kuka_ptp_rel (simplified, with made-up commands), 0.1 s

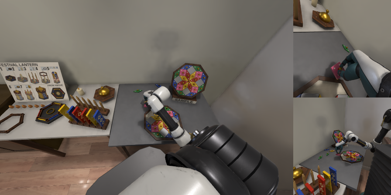R joints 0 21 125 14 -82 14, 429 -300 862, 4 0 -100, 100 -5 4, 0, tips 15 37 124, 16 59 125, 7 45 62, -10 42 56, -22 42 51. Torso joints 338. Base. Camera 77 -47 1435, 53 -37 -76, -55 -84 2

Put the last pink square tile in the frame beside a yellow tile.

PTP_REL {A1 -4.96, A2 4.65, A3 2.33, A4 0.99, A5 3.28, A6 4.22}
GRIP(0.0)
